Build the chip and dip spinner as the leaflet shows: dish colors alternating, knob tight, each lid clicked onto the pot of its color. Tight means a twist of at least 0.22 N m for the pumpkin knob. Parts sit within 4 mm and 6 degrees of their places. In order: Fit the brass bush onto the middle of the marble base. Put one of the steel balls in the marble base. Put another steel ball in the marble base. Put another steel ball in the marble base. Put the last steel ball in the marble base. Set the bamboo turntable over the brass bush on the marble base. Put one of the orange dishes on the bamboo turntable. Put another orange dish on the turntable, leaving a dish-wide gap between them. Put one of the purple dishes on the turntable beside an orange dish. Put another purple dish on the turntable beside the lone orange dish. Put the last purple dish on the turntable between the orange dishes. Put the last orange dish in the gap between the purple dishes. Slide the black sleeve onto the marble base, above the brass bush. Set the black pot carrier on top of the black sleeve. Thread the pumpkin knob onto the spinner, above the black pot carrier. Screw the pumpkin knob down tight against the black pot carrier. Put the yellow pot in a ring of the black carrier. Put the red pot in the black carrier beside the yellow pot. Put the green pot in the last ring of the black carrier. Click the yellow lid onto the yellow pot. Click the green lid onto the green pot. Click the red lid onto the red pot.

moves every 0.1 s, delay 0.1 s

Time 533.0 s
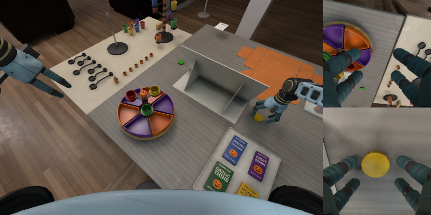C557 R633654339500600500577500436052t518466631i519534631m481534631r481466631e615560275 L418579323514597522414501551042t519529631i519471631m481471631r481529631e373546247 E500557

R498506500
R499507500
R500507499
R500507499
R500507499
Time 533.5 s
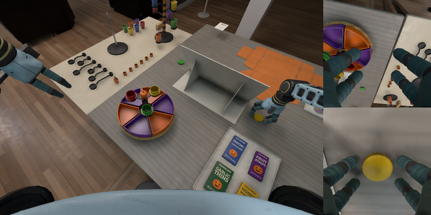C557 R632657339500600500577500436052t518466631i519534631m481534631r481466631e614562276 L418579323514597522414501551042t519529631i519471631m481471631r481529631e373546247 E500557

R500507499
R499507499
R500505499
hold
R500499499
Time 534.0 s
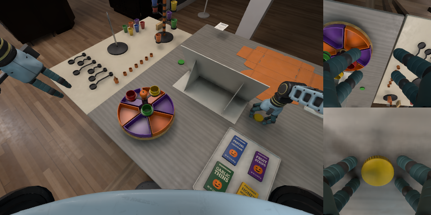C557 R632660339500600500577500436052t518466631i519534631m481534631r481466631e613564277 L418579323514597522414501551042t519529631i519471631m481471631r481529631e373546247 E500557

hold
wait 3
Rt501500500
Rt500502500i500498500m500498500r500502500
Rt500505500i500495500m500495500r500505500
hold
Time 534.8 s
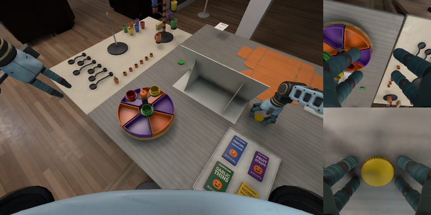C557 R632659339500600500577500436052t519466631i519534631m481534631r481466631e613564277 L418579323514597522414501551042t519529631i519471631m481471631r481529631e373546247 E500557

Rt500505500i500495500m500495500r500505500
Rt500505500i500495500m500495500r500505500
Rt500505500i500495500m500495500r500505500
Rt500505500i500495500m500495500r500505500
Rt500505500i500495500m500495500r500505500
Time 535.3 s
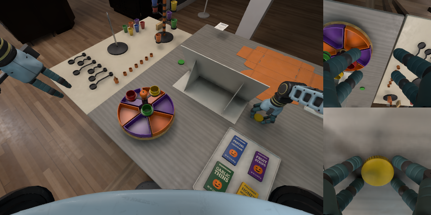C557 R632659339500600500577500436038t518473631i519527631m481528631r481473631e613564277 L418579323514597522414501551042t519529631i519471631m481471631r481529631e373546247 E500557

Rt500505500i500495500m500495500r500505500
Rt500505500i500498500m500495500
Rt500508497i500487496m500487496r500512496
Rt500519492i500470487m500470487r500529487
Rt500528486i500457474m500457474r500542475
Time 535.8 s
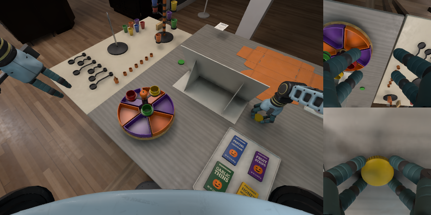C557 R632659339500600500577500436029t519478631i519523631m481523631r481478631e613564277 L418579323514597522414501551042t519529631i519471631m481471631r481529631e373546247 E500557

Rt500528486i500457473m500457473r500542474
Rm500459474
Rr500540475
Rt498525488i500459474m500460475
R500489499
R500474499
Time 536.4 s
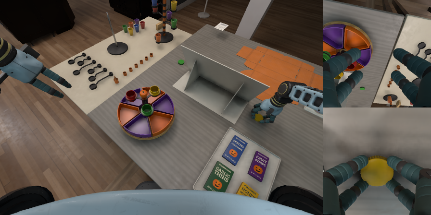C557 R632659339500600500577500436024t520481629i519521630m481520630r481480630e613564277 L418579323514597522414501551042t519529631i519471631m481471631r481529631e373546247 E500557

R500453499
R499436499
R499424498
R499417498
R500413499
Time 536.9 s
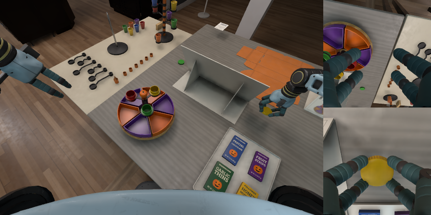C557 R632639339500600500577500436024t520481629i519521630m481520630r481480630e619555271 L418579323514597522414501551042t519529631i519471631m481471631r481529631e373546247 E500557

R500412499e508474484 Le500501501
R500411499
R500411499
R500411499
R499412499
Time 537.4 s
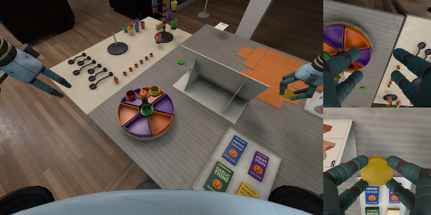C557 R632604339500600501577500436024t520481629i519521630m481520630r481480630e623545263 L418579323514597522414501551042t519529631i519471631m481471631r481529631e373546247 E500557

R490416500499499500500
R476423501499497500500
R455445503499495500500e492481511
R436472505499493500500i501459474m501460475r501541474e493488510
R423497506499492500500e493493511
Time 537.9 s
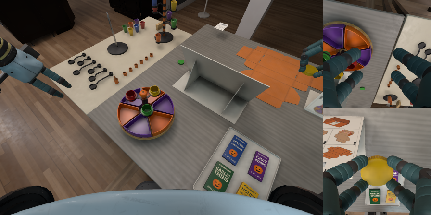C557 R624575340500600501579500438024t520481629i519521630m481520630r481480630e621538265 L418579323514597522414501551042t519529631i519471631m481471631r481529631e373546247 E500557

R417513507499491500500i501459474m501460475r501541475e491497516
R415520507499491501500i501459474m501460475r501541475e488497521
R415522507500491501500i501459474m501460475r501541475
R414522506500491501500i501459474m501460475r501541475
R414522506500491501500i501459474m501460475r501541475
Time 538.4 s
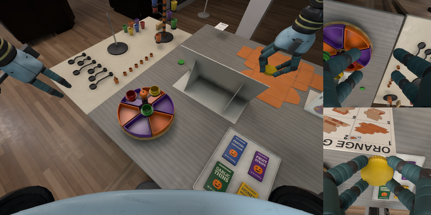C557 R593580344501600500585499448024t520481629i519521630m481520630r481480630e618536271 L418579323514597522414501551042t519529631i519471631m481471631r481529631e373546247 E500557

R414522506500490502500i501459474m502460475r501541475e472498536
R414522506500490502500i502459474m502460475r502541475e467498538
R414523506500491501500t498525489i502459474m502460475r502541474e462497538
R414523506500491501500i502459474m502460475r502541474
R414523507500491501500i502459473m502460474r502541474
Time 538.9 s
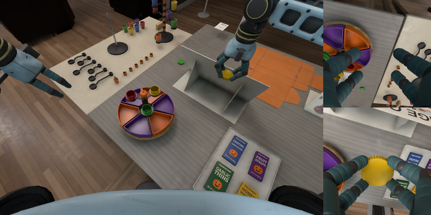C557 R559589347501600500591498459024t520481629i519521630m481520630r481480630e607535285 L418579323514597522414501551042t519529631i519471631m481471631r481529631e373546247 E500557

R415523507500491502500i502459474m502460475r502540475
R415522507501491502500i502459474m502460475r502540475
R415522506501491501500i502459474m502460475r502540475e436509531
R414523506501491501500i502459474m502460475r502540475e431510526
R414523506501491501500i502459474m502460475r502540475e425511521
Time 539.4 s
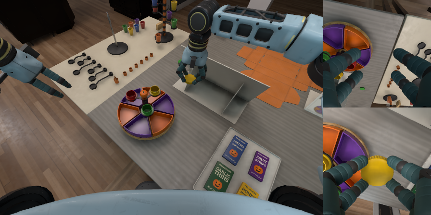C557 R526598350501600499596499470024t520481629i519521630m481520630r481480630e586537299 L418579323514597522414501551042t519529631i519471631m481471631r481529631e373546247 E500557

R417523506501491501500i502459474m502460475r502540475
R420522505501491501500i502459474m502460475r502540475
R437525503501493501500i502459474m502460475r502540475
R459530501501495502500i502459473m502460474r502540474
R480526500i502459473m502460475r502540474
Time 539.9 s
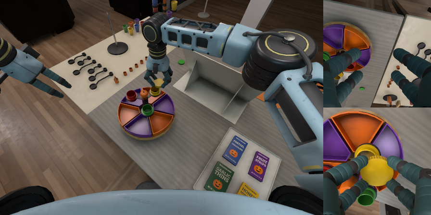C557 R496607353501600499598498481024t520481629i519521630m481520630r481480630e557543305 L419579323514597522414501551042t519529631i519471631m481471631r481529631e374546247 E500557

R493517499i502459473m502460475r502540474
Ri502459473m502460475r502541474
Ri502459473m502460475r502541474
R500500499501500500500i502459473m503460475r502541474
Ri503459473m503460475r503541474
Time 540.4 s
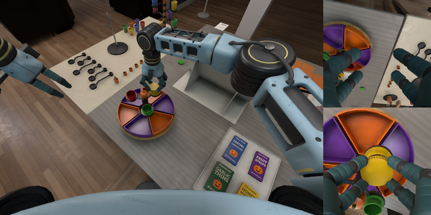C557 R493613353500600500599500483024t520481629i519521630m481520630r481480630e551547305 L419579323514597522414501551042t519529631i519471631m481471631r481529631e374546247 E500557

R501500500500500501500t497524489i503459473m503460475r503541474
R503501501496500504500i503459473m503460475r503541474
R505502502493500507500i503459473m503460475r503541474
R506502504491500509500t498525489i503459473m503460475r503541474
R506503504491500509500i503459473m503460475r503541474
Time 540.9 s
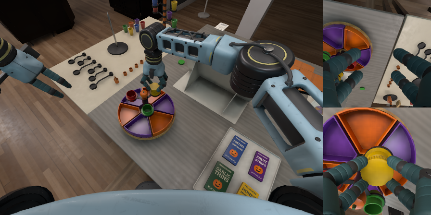C557 R493613354496600496598503483024t519480629i519521630m481520630r481480630e552548305 L419579323514597522414501551042t519529631i519471631m481471631r481529631e374546247 E500557

R504504502i503459473m503460475r503541474
R503505500i503459473m503460475r503541474
R501504498i503459473m503460475r503541474
R500502497i503459473m503460475r503541474
R500501497i503459473m503460475r503541474
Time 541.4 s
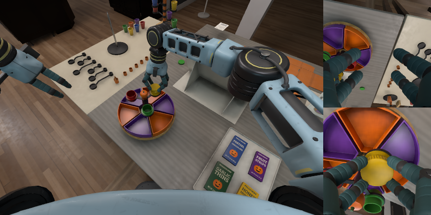C557 R494615355489599489598508482024t519480629i519521630m481520630r481480630e552551305 L419579323514597522414501551042t519529631i519471631m481471631r481529631e374546247 E500557

R499500497i503459473m503460475r503541474
R499500497i503459473m503460475r503541474
R499500497501500499500i503459473m503460475r503541474
R499501497503500497500i503459473m503460475r503541474
R499502497507500494500i503459473m503460475r503541474
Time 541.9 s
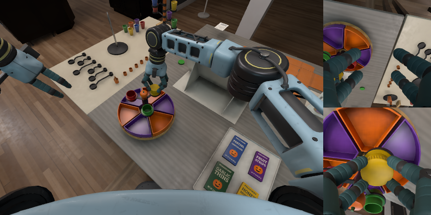C557 R493615354490599489598508482024t519480629i519521630m481520630r481480630e551551305 L419579323514597522414501551042t519529631i519471631m481471631r481529631e374546247 E500557

R499502497509500492500i503459473m503460475r503541474
R499502497509500491500i503459473m503460475r503541474
R500503498i503459473m503460475r503541474
R500504498i503459473m503460475r503541474
R501506499i503459473m503460475r503541474
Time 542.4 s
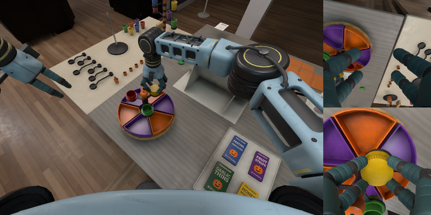C557 R493617354500600499599500483024t519480629i519521630m481520630r481480630e551550305 L419579323514597522414501551042t519529631i519471631m481471631r481529631e374546247 E500557

R501506499501500500500i503459473m503460475r503541474
R501507499i503459473m503460475r503541474
R501500499500500500500i503459473m503460475r503541474
Ri503459473m503460475r503541474
Ri503459473m503460475r503541474
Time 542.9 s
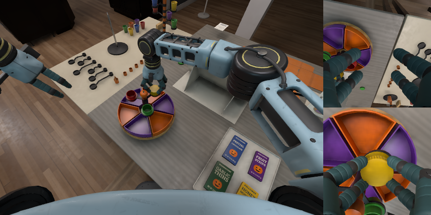C557 R493617354500600500598500483024t519480629i519521630m481520630r481480630e550550305 L419579323514597522414501551042t519529631i519471631m481471631r481529631e374546247 E500557

Ri503459473m503460474r503541473
Ri503459473m503460474r503541473
Ri503459473m503460474r503541473
Rt499521491i502463478m502464480r502536479 Lt500504500i500496500m500496500r500504500
Rt499509497i502483494m502484494r502517494 Lt500505500i500495500m500495500r500505500
Rt500499500i500501500m500501500r500499500
Rt500497500i500503500m500503500r500497500
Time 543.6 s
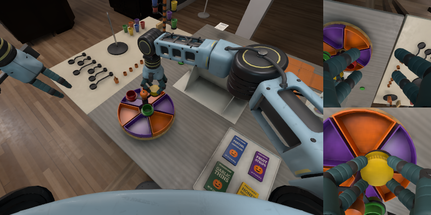C557 R493617354500600499598499483025t519480629i519521630m481521630r481479630e550550305 L419579323514597522414501551047t519532631i519469631m481468631r481531631e374546247 E500557

Rt500496500i500504500m500504500r500496500 Lm500499500
Rt499492501i500507500m500507500r500492500
Rt499490501i500508500m500508500r500491500
Rt499493501i500508500m500508500
Rt500497501i500503501m500504501r500497501
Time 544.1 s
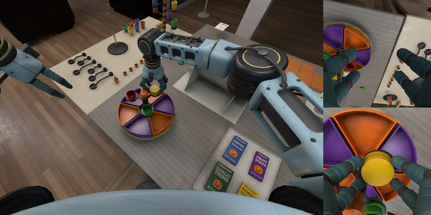C557 R493617354500600499598500483041t519472630i519528631m481528630r481472630e550550305 L419579323514597522414501551052t519534631i519466631m481466631r481534631e374546247 E500557

Rm500501501
R501498499i500499500
R501487499m500499500 L500499499
R502473498 L499499499500499501500
R510456495
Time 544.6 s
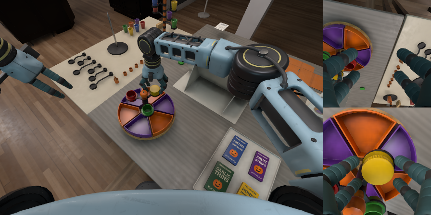C557 R493616354500600499598500483046t519469631i519531631m481532631r481469631e550550305 L419579323514597522414501551052t519534631i519466631m481466631r481534631e374546247 E500557

R520444490
R534438484e543466499 L501499498
R544436479e552464495
R551437476
R554437474
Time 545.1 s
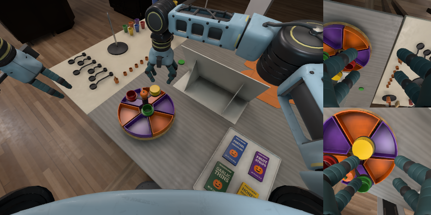C557 R503594350500600501599500483046t519469631i519531631m481531631r481469631e563539305 L418579323513597522413501550052t519534631i519466631m481466631r481534631e374546247 E500557

R558442472
R563448471
R569461468e561486471
R574473466 L501499499
R577485464
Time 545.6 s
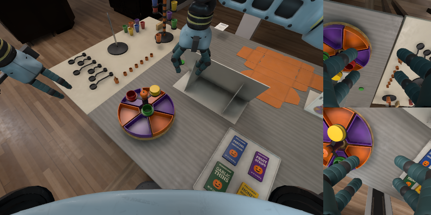C557 R526573339500600501599501483046t519469631i519531631m481531631r481469631e587529297 L418579323514597522413501550052t519534631i519466631m481466631r481534631e374546247 E500557

R579493463
R579499463
R579504463
R578509463
R578513463
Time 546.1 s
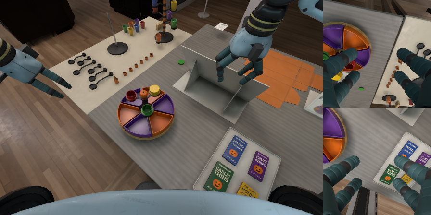C557 R556571325500600501599501483046t519469631i519531631m481531631r481469631e612533279 L418579323513597522414501550052t519534631i519466631m481466631r481534631e373546247 E500557

R575516464
R572518465
R562517470
R550515475
R533510484
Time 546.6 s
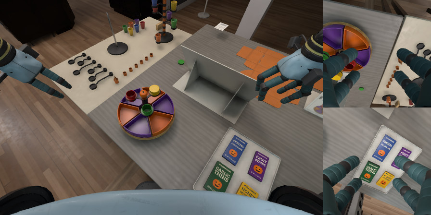C557 R584577312500600501599501483046t519469631i519531631m481531631r481469631e626542254 L418579323513597522414501550052t519534631i519466631m481466631r481534631e373546247 E500557

R517506491
hold
hold
hold
hold
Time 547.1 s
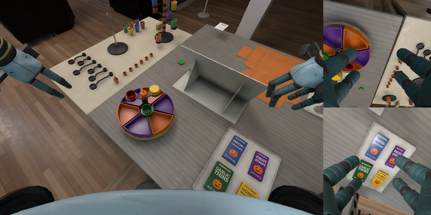C557 R590580309500600500599500483046t519469631i519531631m481531631r481469631e627545246 L418579323513597522413501550052t519534631i519466631m481466631r481534631e373546247 E500557

hold
hold
L499500499
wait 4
B498499500
B495498501
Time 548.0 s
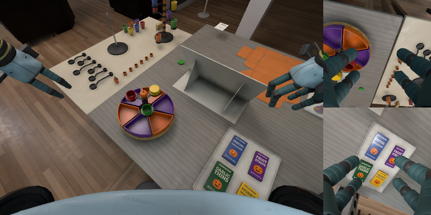C557 R590580309500600500598500483046t519469631i519531631m481531631r481469631e627545246 L417579323513597522413501550052t519534631i519466631m481466631r481534631e373546247 E500557

R500499498 B490495502
B485493503
B479491503
B474489504
B470486504
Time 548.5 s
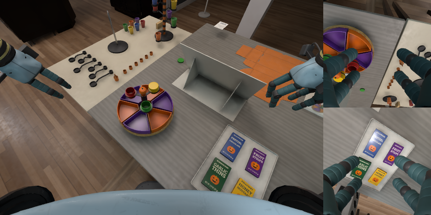C557 R590579309500600499598499483046t519469631i519531631m481531631r481469631e628545245 L417579322513597522413501550052t519534631i519466631m481466631r481534631e373546246 E500557

B466484505
B462483506
B458481507
B454479508
B450477508
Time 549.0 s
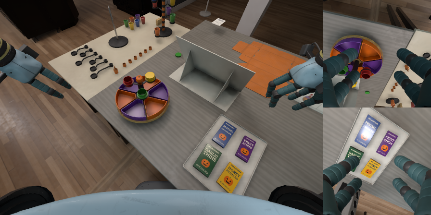C557 R590579309500600499598500483046t519469631i519531631m481531631r481469631e628545245 L417579323513597522413501550052t519534631i519466631m481466631r481534631e373546246 E500557

B446475508
B443474509
L501499498 B441472510
B438471510
B435470510
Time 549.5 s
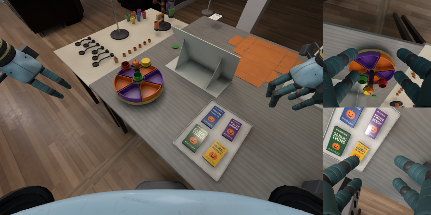C557 R590579309500600500598500483046t519469631i519531631m481531631r481469631e628545246 L417579323513597522413501550052t519534631i519466631m481466631r481534631e373546247 E500557

B433470510
B432469511
B431468511
B429467511
B428467511
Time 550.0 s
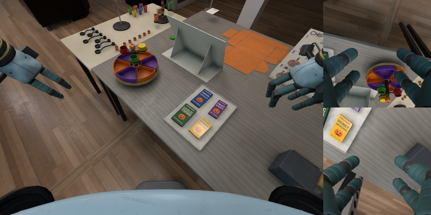C557 R590579309500600500598500483046t519469631i519531631m481531631r481469631e628545246 L417579323513597522413501550052t519534631i519466631m481466631r481534631e373546247 E500557

B428467512
B428467512
B428467511
B429467511
B430467511
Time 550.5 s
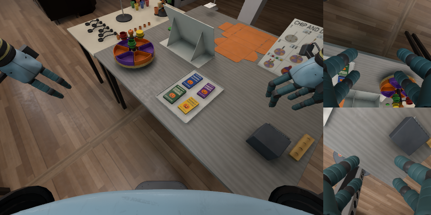C557 R590579309500600500598500483046t519469631i519531631m481531631r481469631e627545246 L417579323513597522413501550052t519534631i519466631m481466631r481534631e373546247 E500557

B431468511
B433469511
B435470511
B437471510
B439472509
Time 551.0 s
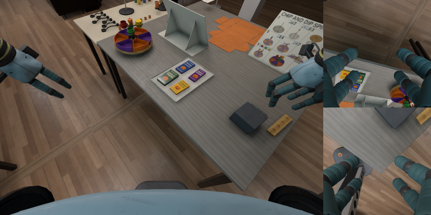C557 R590579309500600500598500483046t519469631i519531631m481531631r481469631e627545246 L417579323513597522413500550052t519534631i519466631m481466631r481534631e373546247 E500557

B442473509
B446475509
B449477508
B453478508
B456480507
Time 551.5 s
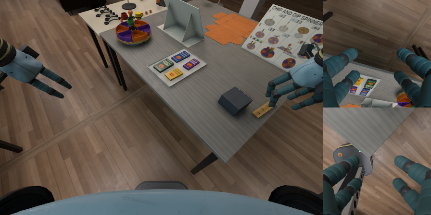C557 R590580310500600500598500483046t519469631i519531631m481531631r481469631e627545247 L417579323513597522413500550052t519534631i519466631m481466631r481534631e373546248 E500557

B460482506
B464484505
B469485505
B474488505
B478490504
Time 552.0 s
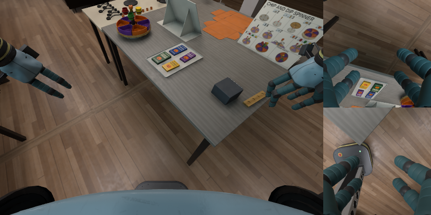C557 R590579310500600500598500483046t519469631i519531631m481531631r481469631e627545247 L417579323513597522413500550052t519534631i519466631m481466631r481534631e373546248 E500557

B483492503
B488494502
B493497501
hold
B499496502
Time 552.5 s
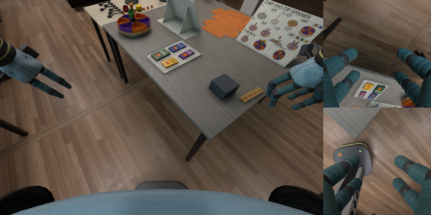C557 R590580310500600500598500483046t519469631i519531631m481531631r481469631e627545247 L417579323513597522413500550052t519534631i519466631m481466631r481534631e373546248 E500557

B500490505
B499482509
B499476512
B499469515
B499463518
